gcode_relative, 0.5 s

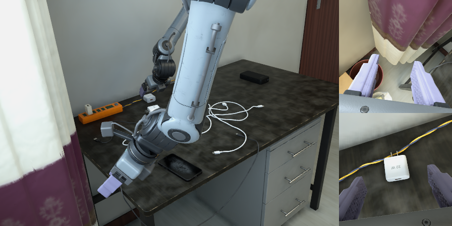R 432 -307 815, 47 -53 -71, -74 -67 0, 94. L 316 442 906, 67 -4 -74, -6 -100 0, 50. Base. Camera 19 992 1380, 23 -86 -45, -97 -22 -7

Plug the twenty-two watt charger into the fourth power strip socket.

T1 G91 G1 X18.2 Y-20.7 Z-38.7
